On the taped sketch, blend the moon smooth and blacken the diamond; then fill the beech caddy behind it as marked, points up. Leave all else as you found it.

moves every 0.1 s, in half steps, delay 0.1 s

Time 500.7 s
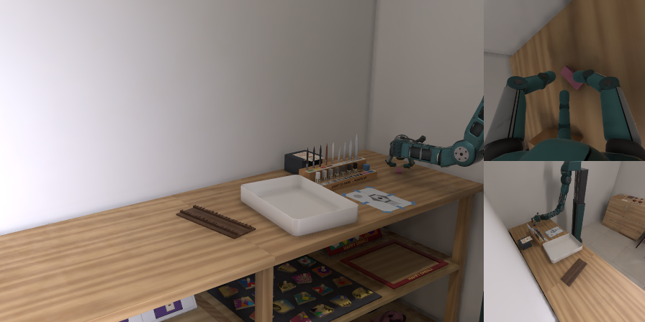C517 R666673805520572567481570431034t500475653i522513653m478513652e694631706

R500508500500500502500
hold
hold
hold
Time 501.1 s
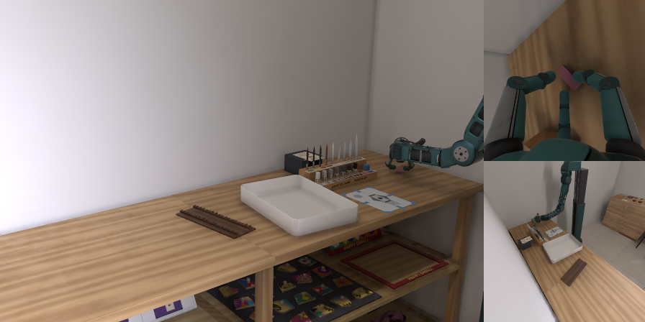C517 R666674805519572567480570431034t500475653i522513653m478513652e694631706

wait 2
R498510498500502500500
R498520498
R498522498500502500500
R498518498
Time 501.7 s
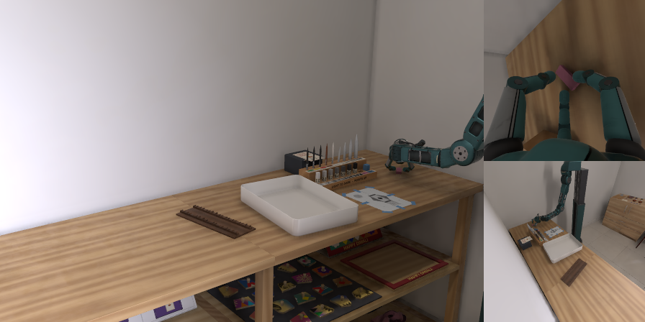C517 R666676805520572567479570431034t500475653i522513653m478513652e693630707

R498510500
R500504500
hold
hold
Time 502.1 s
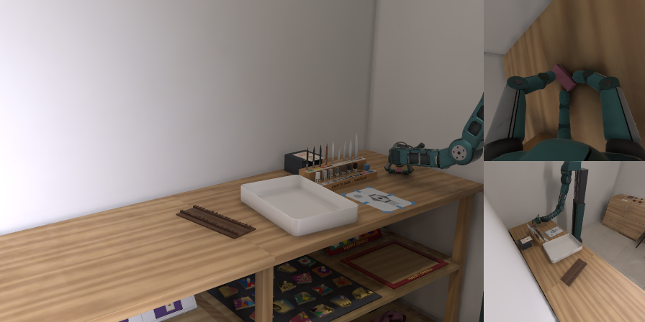C517 R666678805520572567479570431034t500475653i522513653m478513652e693630707

R500502500t500506500i496497500m504498500
R500504500
Rt500506500i496497500m504498500
R500502500t500505500i496497500m504498500
Rt500502499i498499499m502499499
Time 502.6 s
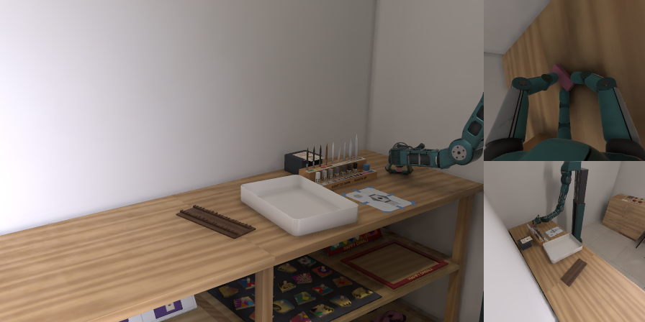C517 R666679805520572567479570431024t500481653i518510653m482511653e693630707

Rt500506497i492495496m508495496
Rt500510494i485491491m515491491
Rt500513493i480489488m519489489
hold
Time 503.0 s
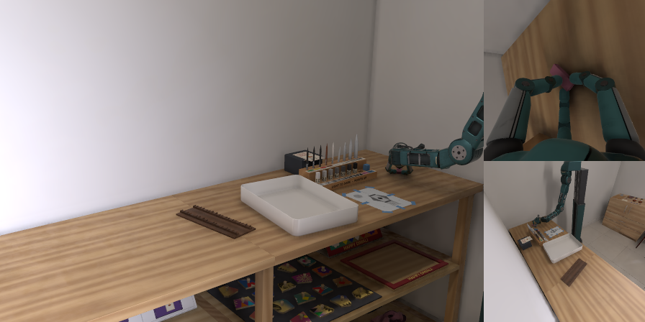C517 R666679805520572566479569431014t500492647i516509651m484509651e693630707

Rt500504498
hold
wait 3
R496472499500506510500
R490446498500514522500
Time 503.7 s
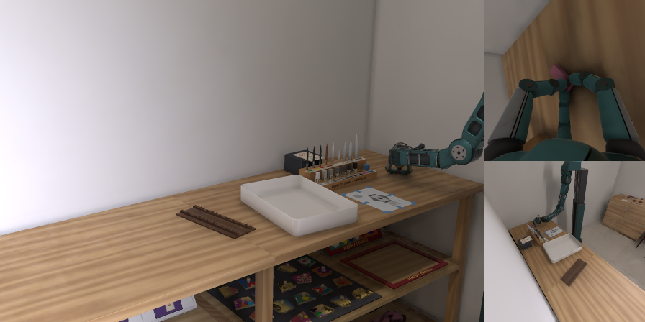C517 R666679805520572566478569431011t500496645i515509651m484509651e693630707

R481450492499528538500
R472466488498538553500
R464476485497542558500
R461480482495544560500
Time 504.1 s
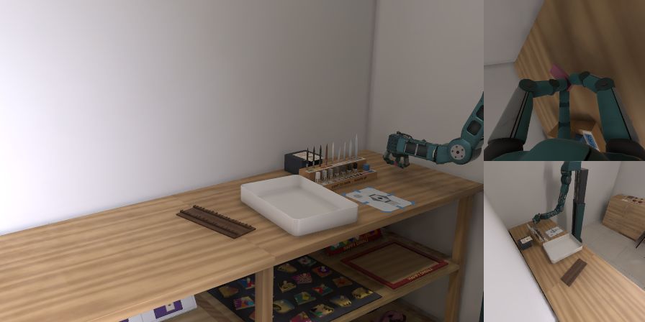C517 R661669803510577563443556440011t500496645i515509651m484509651e690629709

R459478480493544560500
R459474478491544559500
R457470478489544559500
R455468479486542561500
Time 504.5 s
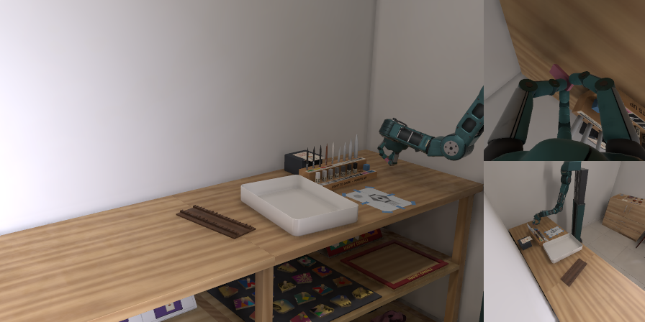C517 R651664798494581558409518464011t500496645i515509651m484509651e685626712

R455468477488542561500
R458468476491542559500
R458472474489542559500
R458476476489542559500
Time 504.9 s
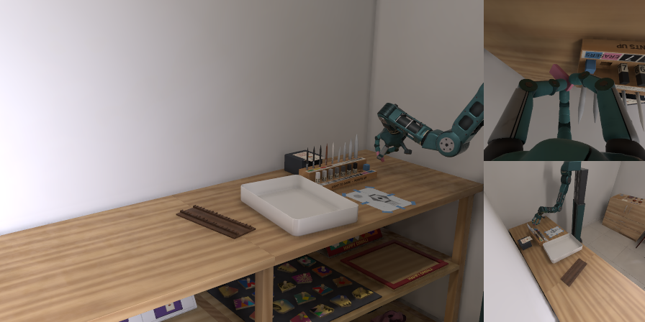C517 R641657793475578557404473495011t500496645i515509651m484509651e683625714

R457482482485544558500
R454490485481544557500
R456498487477546555500
R459506488474544550500
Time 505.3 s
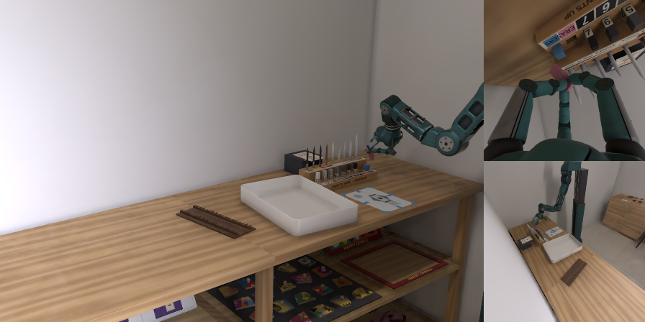C517 R631654789462571559429436530011t500496645i515509651m484509651e683624715

R468520488476538540500
R478534490480530529500
R489538494487516514500
R498532498495504505500
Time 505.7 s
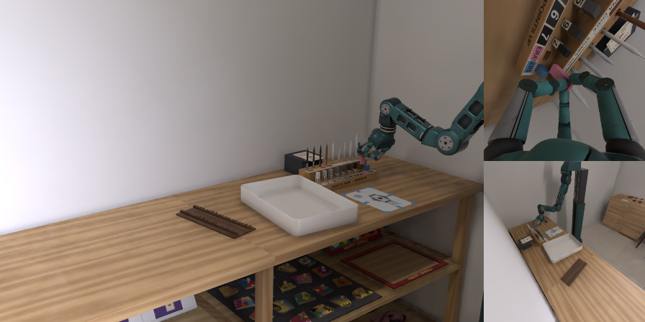C517 R624659787459570559458428556011t500496645i515509651m484509651e684624716

R502520500
hold
hold
hold
